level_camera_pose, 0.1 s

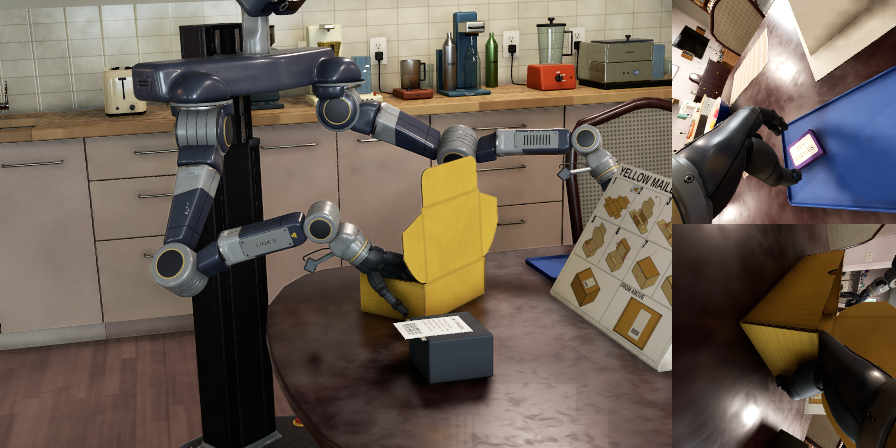R 112 596 1697, 44 74 -51, 65 13 74, 5, tips 12 37 123, 21 57 124, 4 57 124, -12 57 121, -28 57 109. L 638 552 2006, 20 97 11, -46 -1 89, 65, tips 15 -7 125, 24 -87 125, 6 -87 125, -10 -40 66, -21 -39 60. Base. Camera 1368, -1 24 97, 100 4 0
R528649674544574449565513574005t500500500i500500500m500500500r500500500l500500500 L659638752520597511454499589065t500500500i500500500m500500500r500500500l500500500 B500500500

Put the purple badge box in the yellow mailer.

R528652674543574448565513574000t505516494i499492497m500498499 L660645751521597511454499589065
